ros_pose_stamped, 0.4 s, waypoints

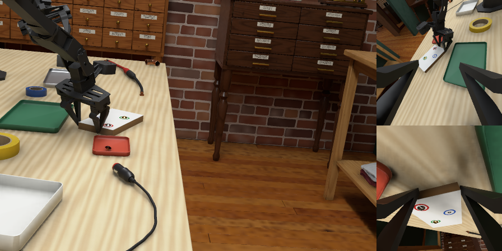R 398 -92 18, 25 27 -93, -66 75 4, 66. L 315 139 190, 31 -81 -49, -91 -11 -39, 66. Camera 283 -1349 422, 27 92 -29, 96 -25 10
right_pose: {position: {x: 0.3982, y: -0.0922, z: 0.0184}, orientation: {x: -0.342, y: 0.921, z: 0.085, w: 0.166}}
right_gripper: {position: 0.0660}
left_pose: {position: {x: 0.3150, y: 0.1385, z: 0.1901}, orientation: {x: 0.579, y: -0.641, z: 0.469, w: 0.181}}
left_gripper: {position: 0.0660}

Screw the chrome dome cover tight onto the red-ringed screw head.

right_pose: {position: {x: 0.4453, y: -0.0699, z: 0.0194}, orientation: {x: -0.342, y: 0.921, z: 0.085, w: 0.166}}
left_pose: {position: {x: 0.3150, y: 0.1388, z: 0.1900}, orientation: {x: 0.579, y: -0.641, z: 0.469, w: 0.181}}
